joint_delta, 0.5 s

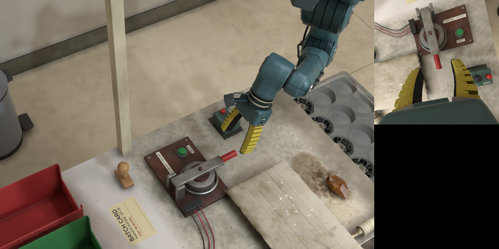R joints -8 -65 65 120 -12 -101 28, 246 -70 124, 34 -15 -93, -41 -91 -1, 64. Torso joints 241. Base. Camera 1078 268 1274, -54 -32 -78, -55 83 5

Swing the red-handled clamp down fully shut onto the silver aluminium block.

R498501510503499484499499 B500500500
